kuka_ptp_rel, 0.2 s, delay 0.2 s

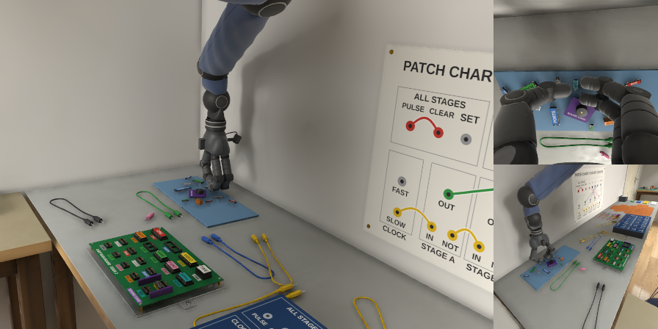R joints 84 28 -115 64 -60 7 -91, 930 -293 24, 2 2 -100, -77 -64 -3, 13, tips 0 -19 158, 15 17 160, -15 17 160. Torso joints 842. Camera -346 -635 507, 94 18 -30, 20 -98 4

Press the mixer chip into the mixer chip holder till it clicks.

PTP_REL {A1 -0.35, A2 -0.03, A3 0.04, A4 -0.31, A5 0.40, A6 -0.09, A7 0.00}
